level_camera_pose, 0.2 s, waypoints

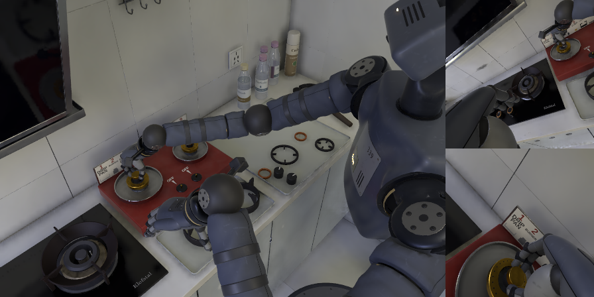R -313 905 876, 0 100 0, -86 0 52, 24, tips 15 26 124, 24 65 125, 6 65 125, -10 43 56, -22 42 51. L -100 661 462, 0 100 0, 88 0 -48, 96, tips 15 12 123, 21 -106 124, 4 -106 125, -13 -107 122, -28 -104 102. Base. Camera 1026, -2 67 74, 100 3 0
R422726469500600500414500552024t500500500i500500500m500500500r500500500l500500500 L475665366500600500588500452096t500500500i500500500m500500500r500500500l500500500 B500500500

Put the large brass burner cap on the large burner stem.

R422727469500600500414500552009t501515496i499492498m499493497r500499500
